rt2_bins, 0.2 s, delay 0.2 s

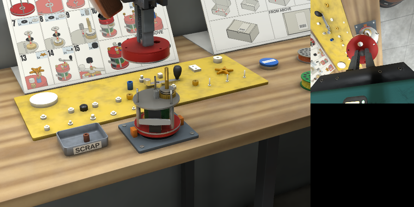R 614 298 199, 1 0 -100, -95 33 0, 17. Base. Camera -62 898 515, 66 -60 -45, -69 -73 -3

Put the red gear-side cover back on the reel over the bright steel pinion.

0 127 129 126 128 128 128 234 128 128 128
